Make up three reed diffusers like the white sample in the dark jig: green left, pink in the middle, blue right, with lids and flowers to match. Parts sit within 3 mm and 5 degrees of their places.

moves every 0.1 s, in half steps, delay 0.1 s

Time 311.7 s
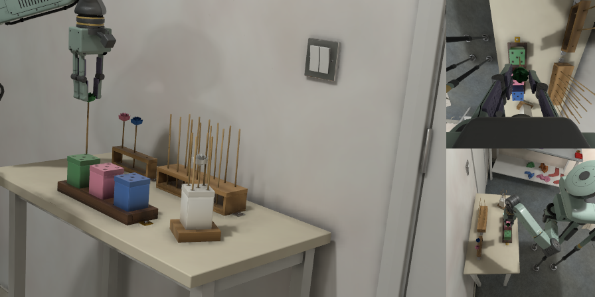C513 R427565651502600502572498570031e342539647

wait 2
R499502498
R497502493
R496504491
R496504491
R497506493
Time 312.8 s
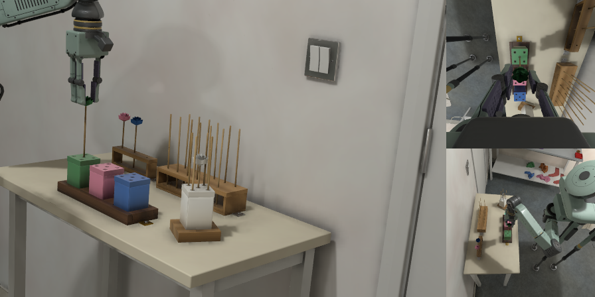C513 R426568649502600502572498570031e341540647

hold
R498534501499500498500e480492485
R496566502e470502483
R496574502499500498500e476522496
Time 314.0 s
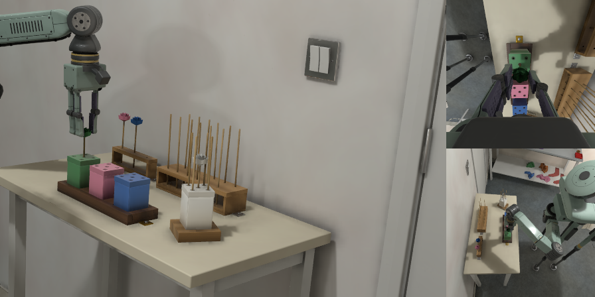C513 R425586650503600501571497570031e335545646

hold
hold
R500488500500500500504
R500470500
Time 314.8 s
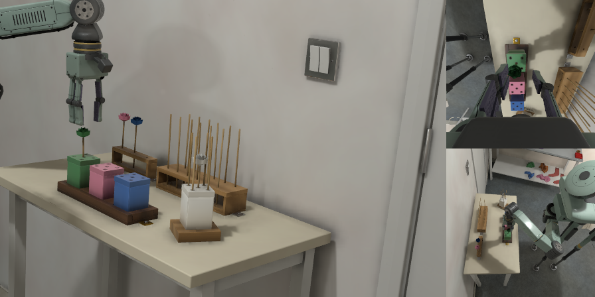C513 R426579654503600501571497570046e337543646

R520484594499500503500
R522486598
R523496595501500502500
R521506596
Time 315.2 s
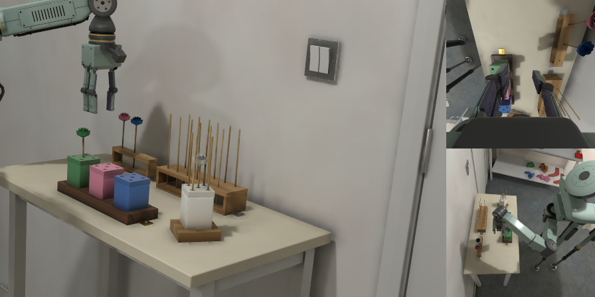C513 R431576674502600499571499570046e346542650

R521514601503500501500
R521514601504500503500
R521514601
R521514601
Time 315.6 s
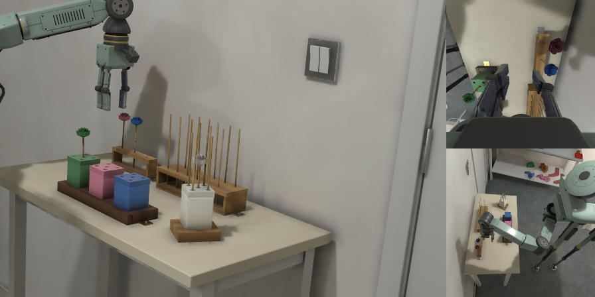C513 R436579699500600499572500570046e361544656

R518514589
R515512568502500499500
R510510540
R504506518
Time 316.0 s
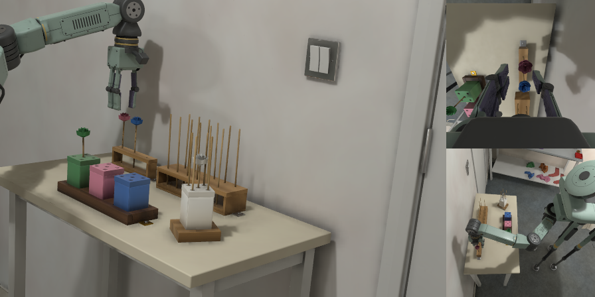C513 R439581713500600499571500570046e371546659

R500504504
hold
hold
hold
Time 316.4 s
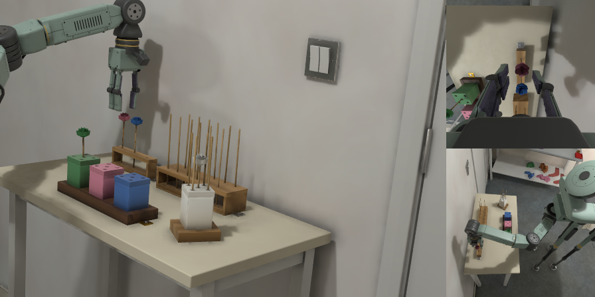C513 R439582714500600500572500570046e372546659

R504524503
R504544505500500500482
R502536504
hold
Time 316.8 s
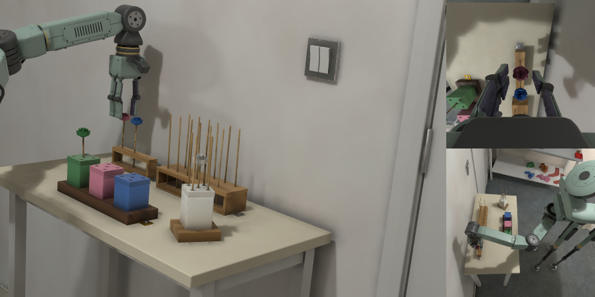C513 R440588715500600500572500570042e371549660

hold
R500500500
hold
hold
R500500500500500500496
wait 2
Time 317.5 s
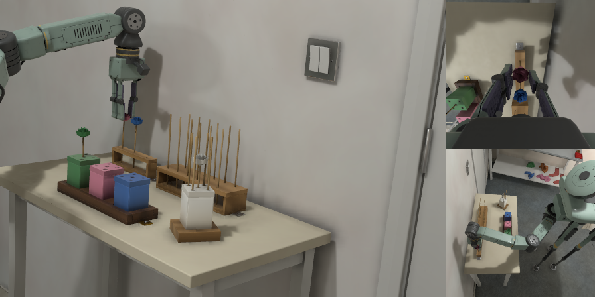C513 R440588714500600500572500570031e371549660

R500476500
R500450500
R500432500
R500430496
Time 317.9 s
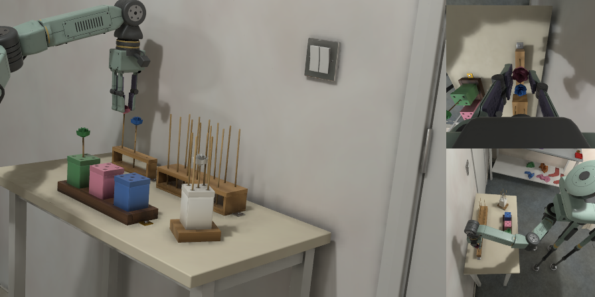C513 R440581714500600500572500570031e372547659

R503446479
R505462460
R509470431
R510474409
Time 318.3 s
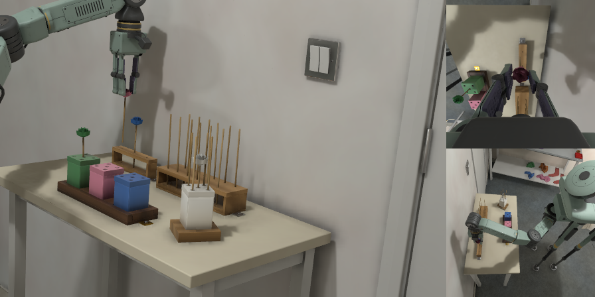C513 R441569706500600501572499570031e371540657

R511474397500500500500
R509478398
R504488396
R499494394
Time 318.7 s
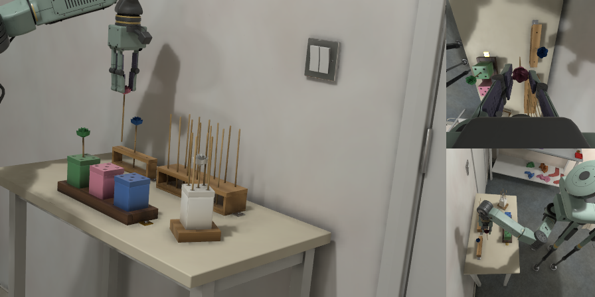C513 R443565683500600502572499570031e363536654

R498498393
R499500392499500498500
R503500390
R504498392
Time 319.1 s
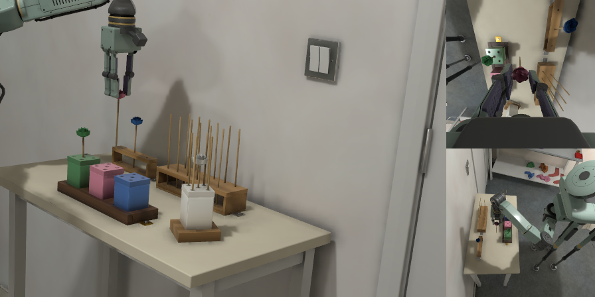C513 R442565659501600502572497570031e357533651

R506500395
R504502401e500476487
R504502416
R504502438
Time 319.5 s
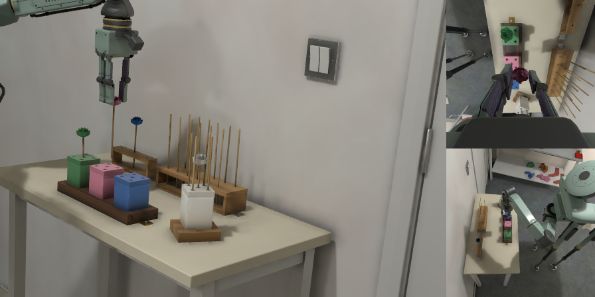C513 R443565638501600502572498570031e356529648

R502504468
R502504490
R502502499500500500500
hold
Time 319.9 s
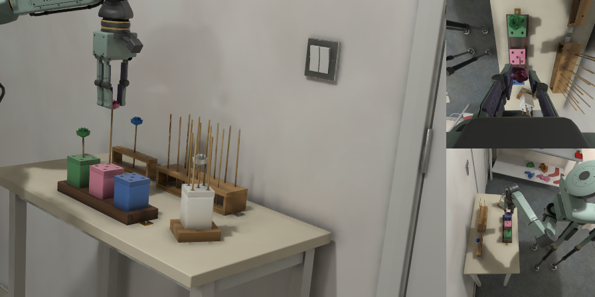C513 R444565634501600501571498570031e357528648

R500500500
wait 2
R499502498
R497502495
R494502492
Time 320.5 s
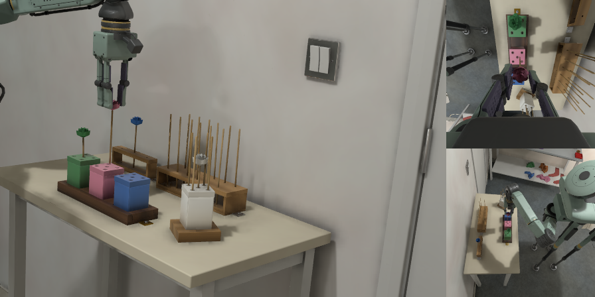C513 R443566634501600502572498570031e357528648

R494504492
R497506493
R498508496
R500510500
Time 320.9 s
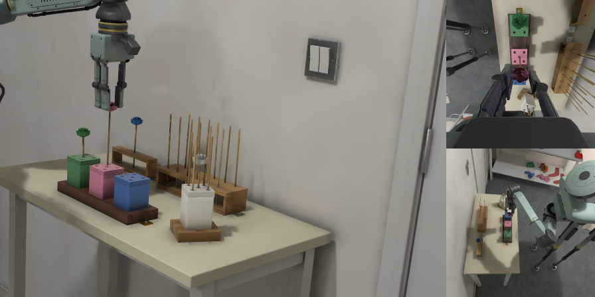C513 R442566632501600502571498570031e356528647

R500510500
hold
hold
hold
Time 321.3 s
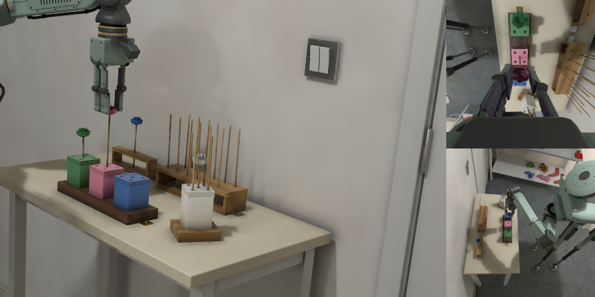C513 R442568632501600502571498570031e356529648

R499532503497500499500
R498564505
R498576505496500497500
R499570503497500499500
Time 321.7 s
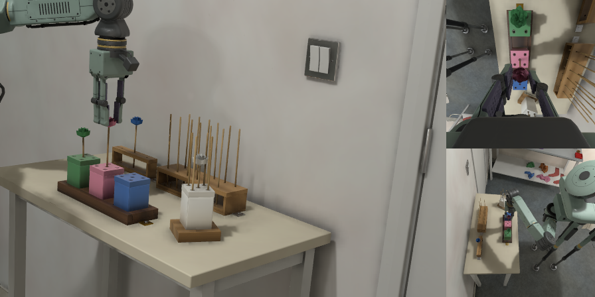C513 R442577633501600500571499570031e355533649

R498550501
R500526500
hold
R500502500
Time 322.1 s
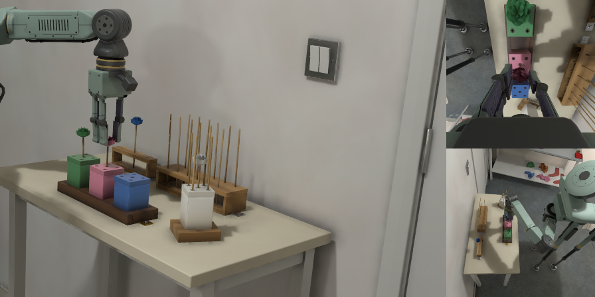C513 R442586633502600499571499570031e353538652

hold
hold
R500500500
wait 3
R500500500500500500510
R500500500500500500507
hold
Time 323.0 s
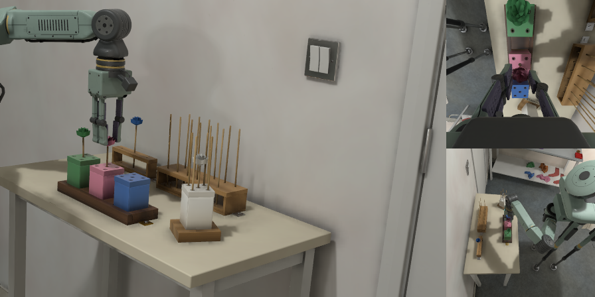C513 R442586633502600499571499570037e353538652

hold
R500492500500500500508
R500476500
R500464509
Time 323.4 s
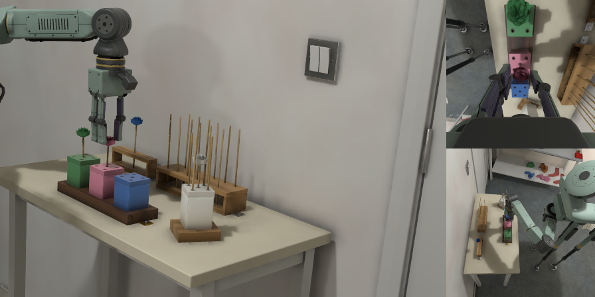C513 R442585633502600500571499570038e353538651

R502468532
R506478559
R509484584
R511484601
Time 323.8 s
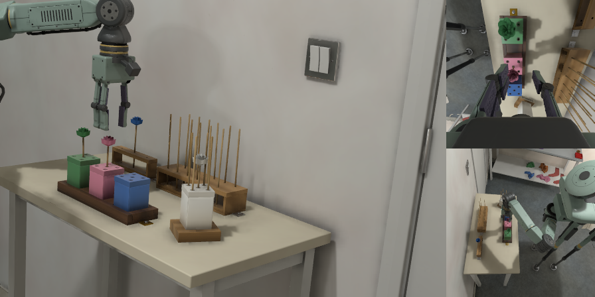C513 R443578642502600499571499570046e354537651

R511486608
R509490608
R509494607503500501500
R509500607
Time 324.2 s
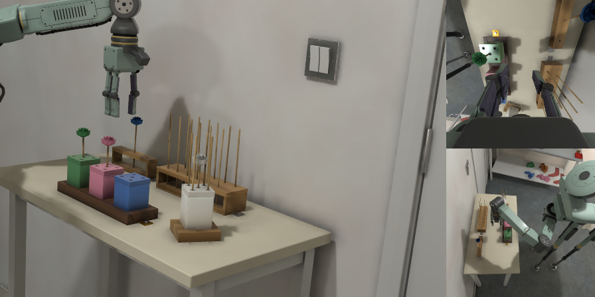C513 R445576666501600499571500570046e357539654

R511510608503500501500
R511518608
R513522607503500501500
R512520596
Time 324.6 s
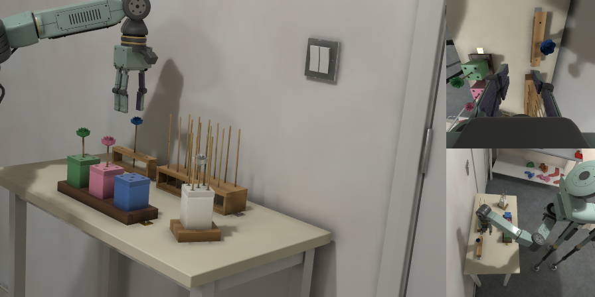C513 R447578689501600499571501570046e365542657

R510518577
R506514550
R505510524
R502506508503500501500
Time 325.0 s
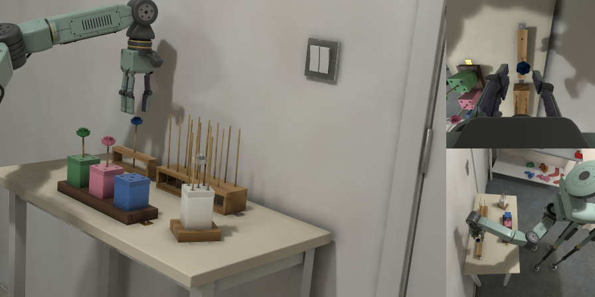C513 R449582704500600499571501570046e374545659

hold
hold
hold
R503522501
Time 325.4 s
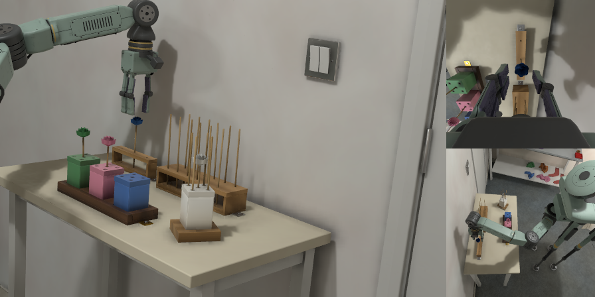C513 R449582704500600500571500570046e375545659

R504542503500500500482
R502534504
R501512502
hold
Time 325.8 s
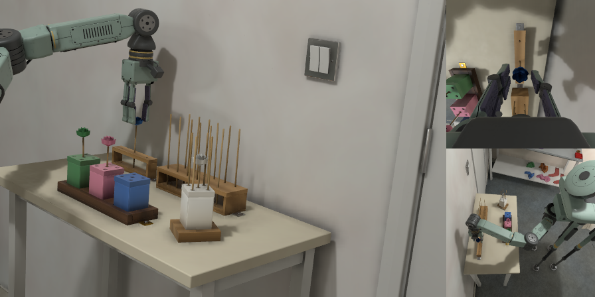C513 R450588705500600500571500570034e374548660

R500500500
hold
hold
R500500500500500500496
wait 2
R500476500
R500450500
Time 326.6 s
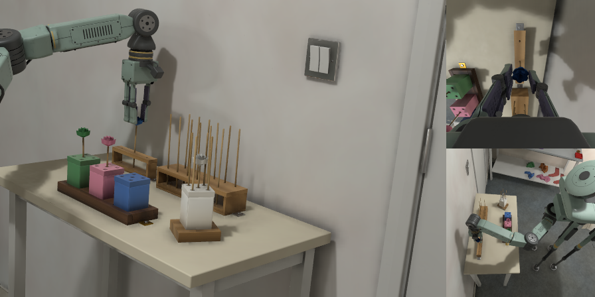C513 R450588705500600500571500570031e374548660

R499434498
R500432496
R503446483
R505464464
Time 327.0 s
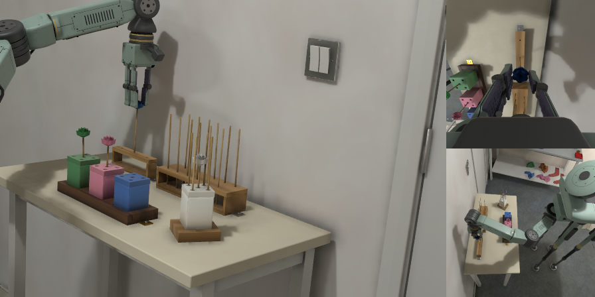C513 R449575704500600500571500570031e377542658

R508470437
R511470415500500500500
R514472405
R516476399500500500500
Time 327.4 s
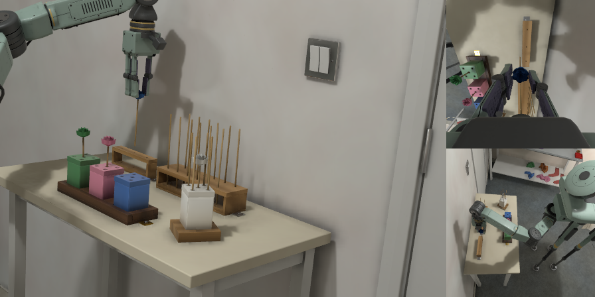C513 R451568692500600501571499570031e374537656

R518478398
R519482400
R518490398
R516498395
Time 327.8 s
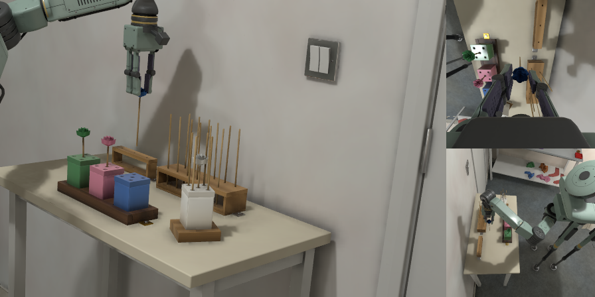C513 R455563670500600502571499570031e371533653

R515500396499500498500e501478488
R513502396
R510504396
R510506396e525506506
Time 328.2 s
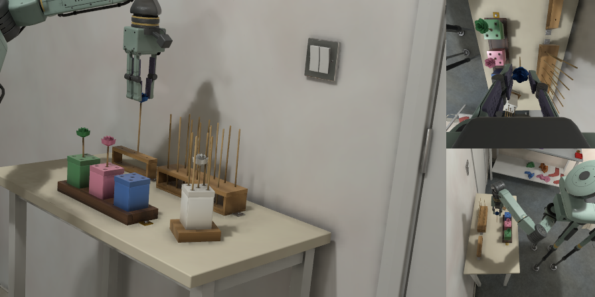C513 R458563644501600502571498570031e372527650

R511506397500500500500e533508509
R509506403e533496500
R505506418e532500502
R504506443e531516510
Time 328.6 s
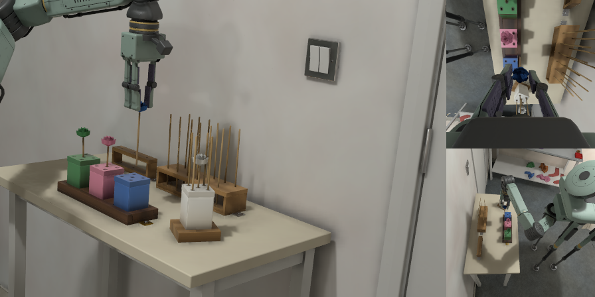C513 R460564625500600503571498570031e377527651

R504506471e522516509
R503504492
R500502500
hold
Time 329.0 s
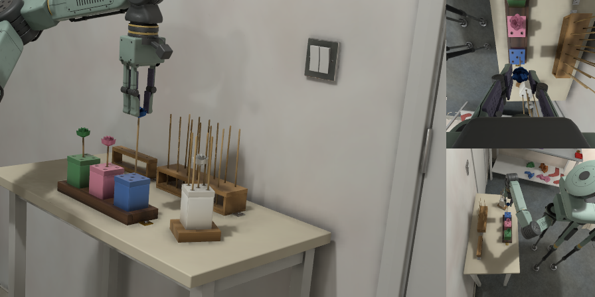C513 R460565617500600502571498570031e381530652

hold
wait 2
R499500498
R497502495
R496504491
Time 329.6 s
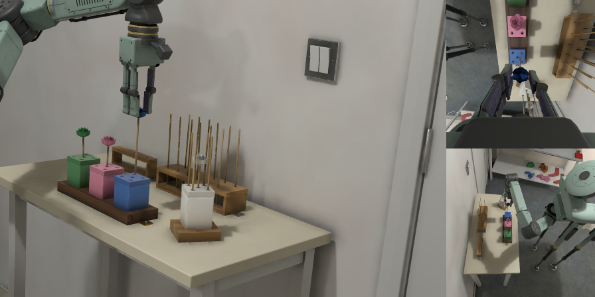C513 R460565617500600502571498570031e381530652

R493504490
R495504494
R498508496
R500512500
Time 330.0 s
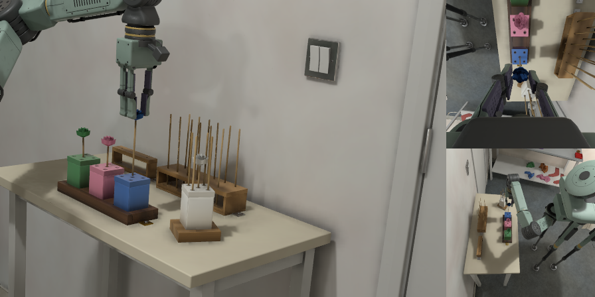C513 R459566615501600502571498570031e381530652

R500510500
hold
hold
R498532501499500498500
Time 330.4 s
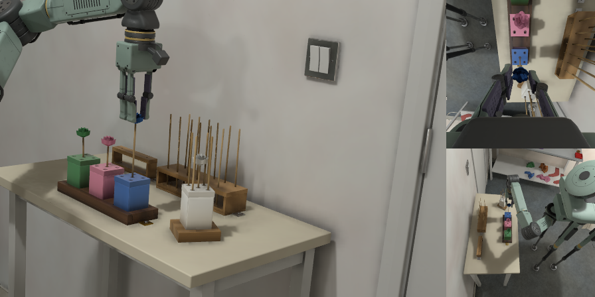C513 R459568615500600502571498570031e381530653

R496564502498500496500
R496576502
R498570501
R500548500
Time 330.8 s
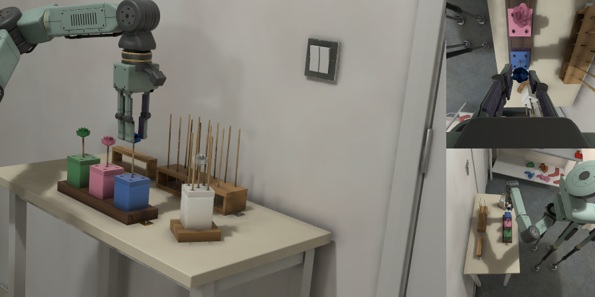C513 R458581615502600502571498570031e379536656

R500526500
R500510500
hold
hold
R500502500500500500510
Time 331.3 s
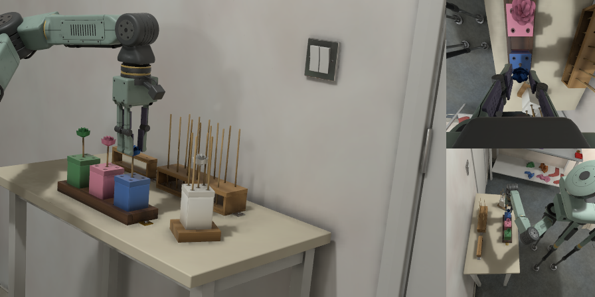C513 R458586615502600502571497570031e378539657

R500502500500500500507
hold
hold
R500488500499500498504
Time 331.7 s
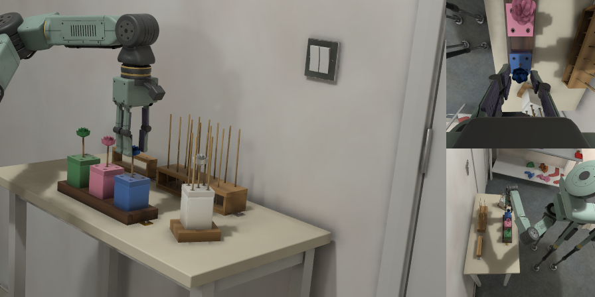C513 R458586615502600502571498570038e378539657

R500468500
R503460512
R509466533
R517472558501500502500
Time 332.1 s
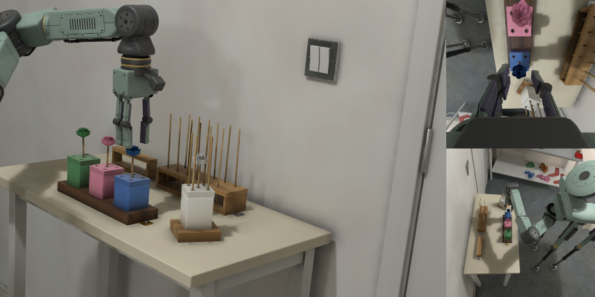C513 R459581616503600501571497570042e378537656

R523472582
R526472596
R524478602499500503500
R523482604499500503472
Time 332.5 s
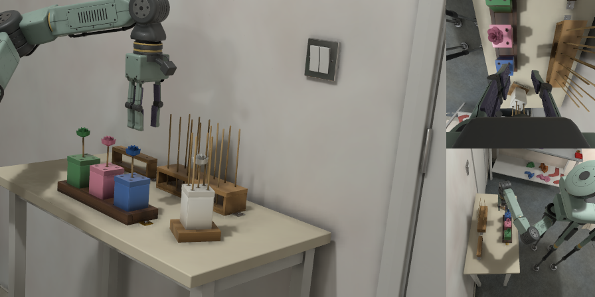C513 R463575633502600501571498570042e378538656

R525488603
R527492604
R527496604501500502500
R524498593
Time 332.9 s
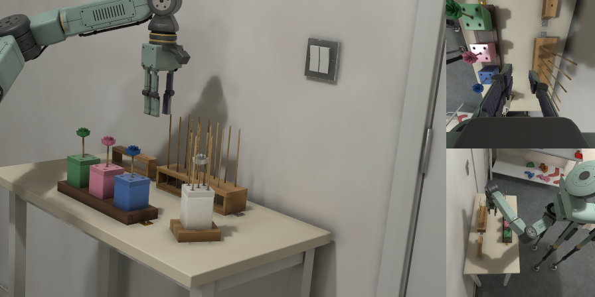C513 R469571655501600500571500570028e383540657

R518500571
R513502545
R507504519
R504504503
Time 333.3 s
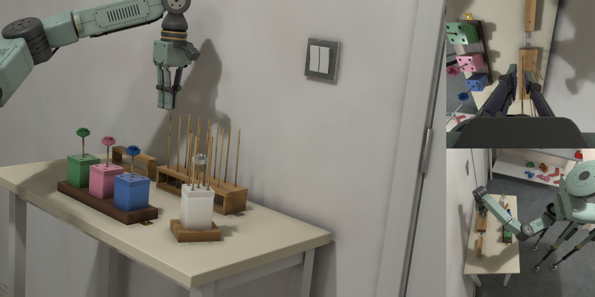C513 R473571671500600499571501570014e389541657

hold
hold
hold
R500520500
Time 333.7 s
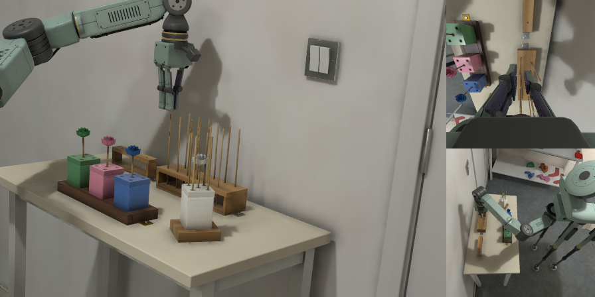C513 R473572672500600500571500570014e389541657

R500540500
R500546500
R500538500500500500486
R500526500
